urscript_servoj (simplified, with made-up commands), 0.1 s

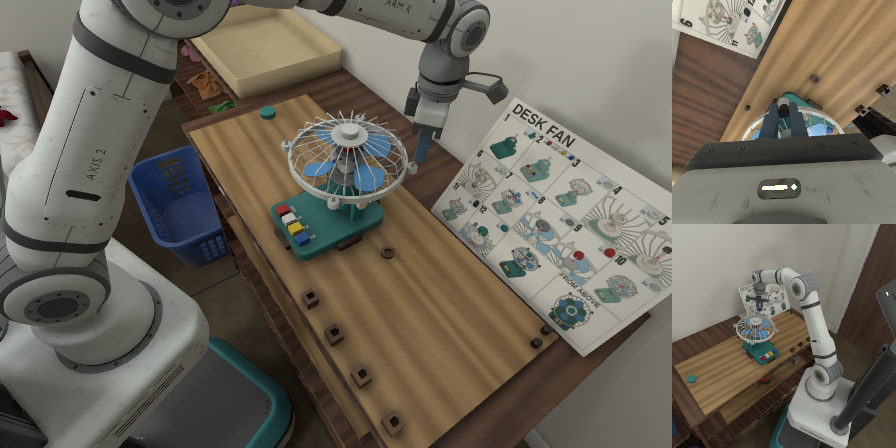R joints 27 32 81 0 67 46, 590 -276 232, 0 -1 -100, -96 -29 0, 15. Torso joints 475. Base. Camera 54 -438 674, 53 34 -78, 57 -82 3
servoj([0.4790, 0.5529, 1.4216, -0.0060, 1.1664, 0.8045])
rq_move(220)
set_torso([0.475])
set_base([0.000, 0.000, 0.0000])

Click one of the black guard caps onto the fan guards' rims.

servoj([0.4680, 0.5488, 1.4467, -0.0061, 1.1454, 0.7284])
rq_move(254)
set_base([0.000, 0.000, -0.0006])
